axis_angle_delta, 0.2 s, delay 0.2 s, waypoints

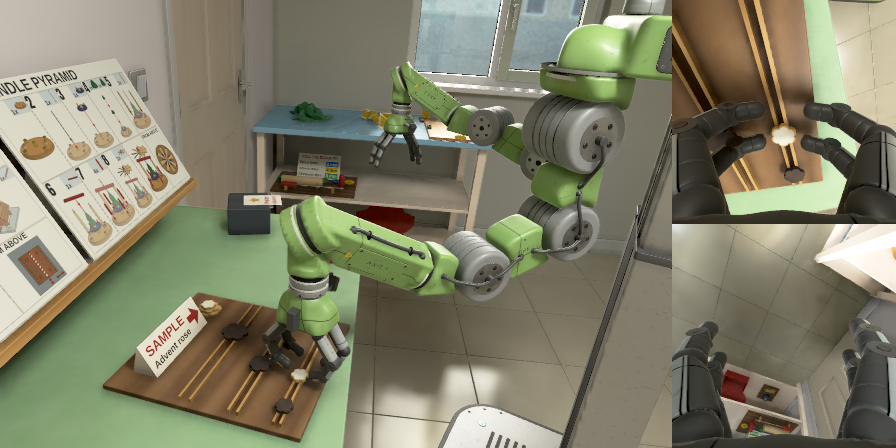R 594 -329 130, 0 0 -100, 60 80 0, 126, tips 18 -74 147, 18 74 147, -18 74 147, -18 -74 147. L 362 527 23, 0 0 -100, -100 -2 0, 33, tips 19 25 131, 18 -25 130, -18 -25 131, -18 25 131. Base. Camera 25 1065 566, 44 -80 -41, -86 -50 5

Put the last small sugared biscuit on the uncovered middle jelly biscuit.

right position: 0.0 -0.1 0.0; rotation: 0.04 0.26 0.97 0.3; index: 0.0 0.0 0.0; middle: 0.0 0.0 0.0; ring: 0.0 0.0 0.0
left position: 0.0 0.0 -0.6; rotation: 0.28 -0.63 0.72 0.7; gripper: 1.9; thumb: 0.0 -0.6 0.0; index: 0.0 0.9 0.0; middle: 0.0 0.9 0.0; ring: 0.0 -0.9 0.0
base: 0.0 0.0 0.0
